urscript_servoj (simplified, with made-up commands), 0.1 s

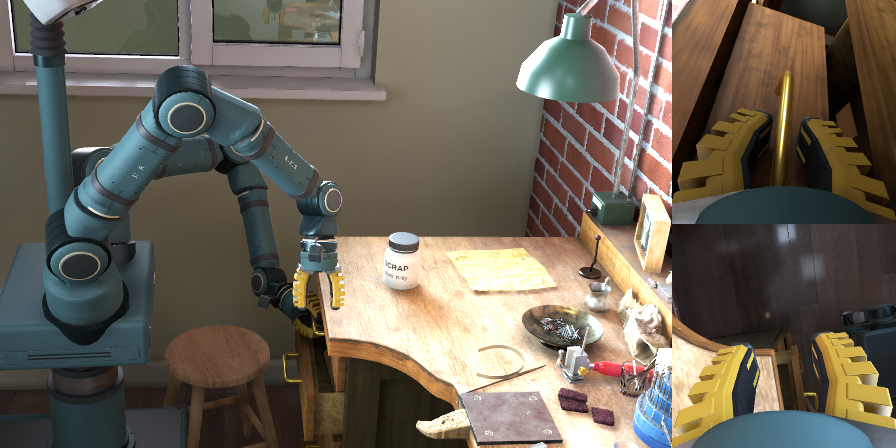R joints -8 28 -5 112 -48 56 -50, 502 -242 234, -2 -34 -94, -100 6 0, 43. L joints 35 77 22 107 -84 -47 82, 543 18 38, 50 -86 -8, -14 1 -99, 23. Torso joints 96. Camera 273 -1744 1075, 15 90 -41, 99 -15 5
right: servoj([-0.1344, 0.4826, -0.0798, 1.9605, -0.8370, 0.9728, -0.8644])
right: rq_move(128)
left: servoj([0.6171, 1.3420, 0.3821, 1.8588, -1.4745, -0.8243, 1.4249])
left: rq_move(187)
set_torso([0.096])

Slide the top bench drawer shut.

right: servoj([-0.1338, 0.4836, -0.0800, 1.9597, -0.8371, 0.9722, -0.8648])
right: rq_move(133)
left: servoj([0.6148, 1.3399, 0.3866, 1.8565, -1.4681, -0.8232, 1.4249])
left: rq_move(189)
